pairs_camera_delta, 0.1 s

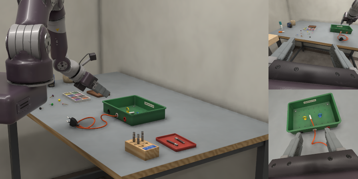R -130 7 1786, 63 50 59, 56 23 -80, 60. L -659 2 1632, 65 -13 75, 74 33 -58, 94. Base. Camera 595, 0 -97 -26

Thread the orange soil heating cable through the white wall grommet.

done
